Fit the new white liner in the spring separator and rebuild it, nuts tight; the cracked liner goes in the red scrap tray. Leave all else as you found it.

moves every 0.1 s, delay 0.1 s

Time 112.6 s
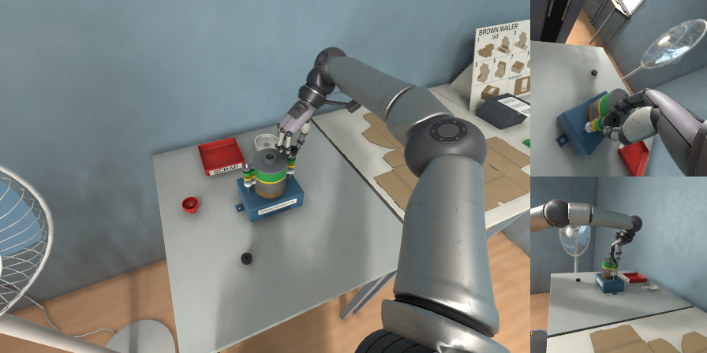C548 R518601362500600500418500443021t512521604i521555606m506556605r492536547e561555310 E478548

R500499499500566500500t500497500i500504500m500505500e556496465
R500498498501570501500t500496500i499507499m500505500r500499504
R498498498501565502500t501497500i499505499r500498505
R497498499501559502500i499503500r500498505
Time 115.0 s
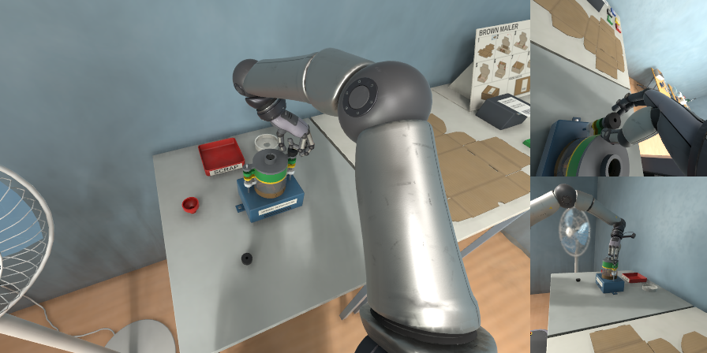C548 R518601362500600500597500474033t513517604i520562605m506562605r492533556e532536306 E478548

hold
hold
Rt500505500i500495500m500495500
hold
Rt500505500i500495500m500495500
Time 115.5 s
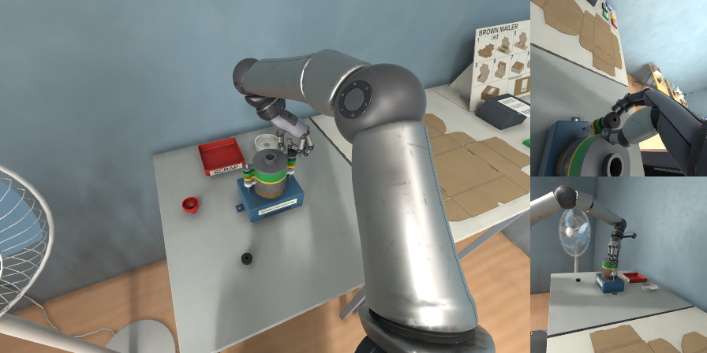C548 R518601362500600500596500471031t513518604i520561605m506562605r492533556e532537306 E478548

R500499499t500504500i500495500m500495500
Rt500504500i500495500m500495500
Rt500501500i500499500m499499500
Rt500508498i499497499m499497498r500500499
Rt501516495i499494498m499493497r500500497
Rt502521493i499491497m500491496
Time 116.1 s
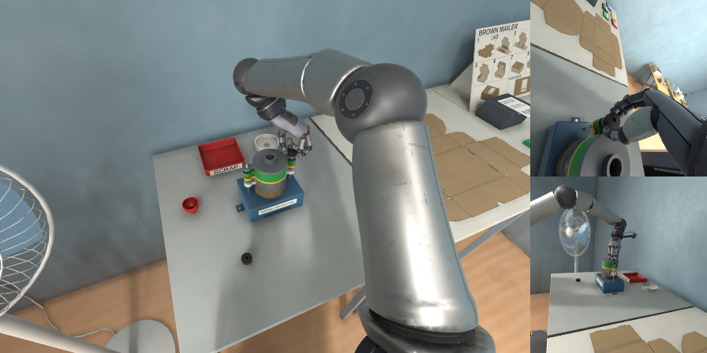C548 R518601363500600500596500472021t513522605i520556605m505556605r492533555e532537306 E478548

hold
R500499499500488500500i499490497m500490496r500500498e507496498
R501498499500467500500r500500498
R501498499500447500500t501519494r500500498e530476483
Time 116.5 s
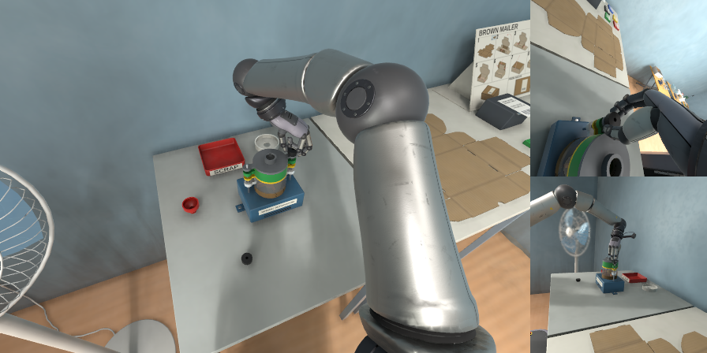C548 R518601363500600500597500477019t513523604i520555605m505556605r492534552e532536306 E478548

R501498499500434500500
R500498499500429499500i498492498m500491497r500500498e548478477
R500498499500427499500
R500498499500426499500
